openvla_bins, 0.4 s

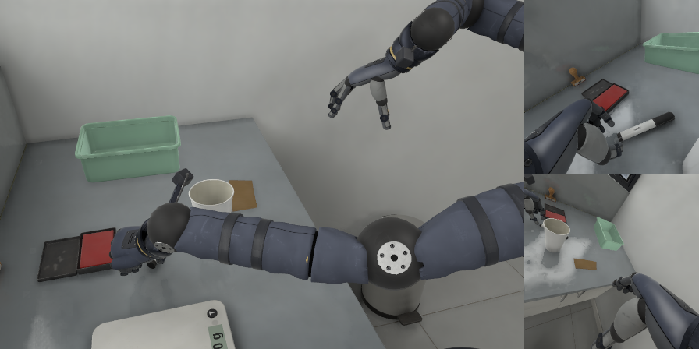R 205 -120 910, -1 83 55, -87 -28 41, 96, tips 15 -12 123, 21 106 124, 4 106 125, -13 107 122, -28 104 102. L -218 158 822, 7 54 84, 98 11 -15, 18, tips 15 -24 125, 15 -70 126, 6 -44 74, -10 -40 66, -21 -39 60. Camera 1486, 1 -83 -55

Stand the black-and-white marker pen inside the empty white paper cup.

128 128 128 128 128 128 255 128 128 128 128 128 128 128 128 128 128 128 128 128 128 128 130 136 145 128 128 128 48 128 128 128 128 128 128 128 128 128 128 128 128 128 128 128
